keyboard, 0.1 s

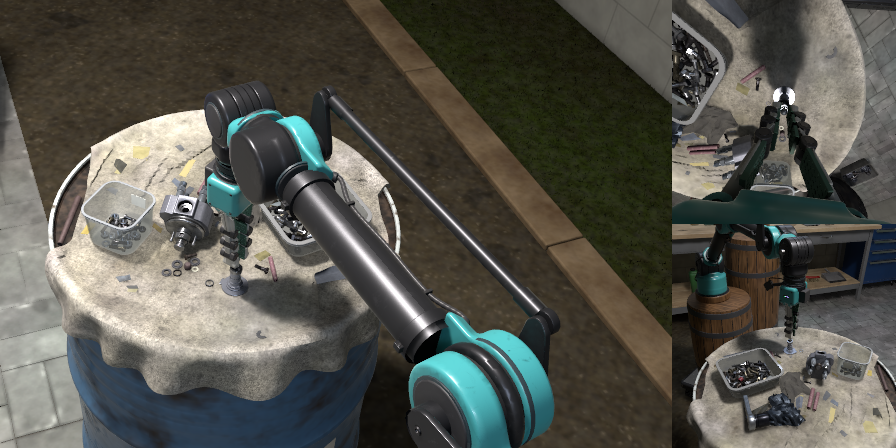R -52 927 896, 0 100 0, -51 1 -86, 10. Camera 1009, 7 69 72, 99 -11 0

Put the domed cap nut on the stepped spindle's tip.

> e12 x2
